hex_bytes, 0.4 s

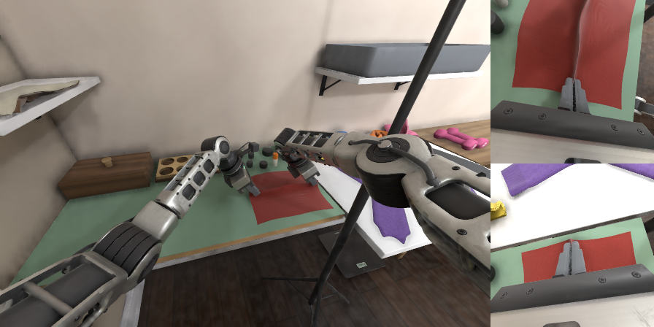R 236 420 505, 56 82 14, 24 0 -97, 2. L 33 421 456, 53 84 13, 24 0 -97, 2. Base. Head 0 34. Camera 447, 0 56 83, 100 0 0

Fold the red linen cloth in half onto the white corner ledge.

92E7F864F800800800FFF91F802643800800800FFF800800800800800
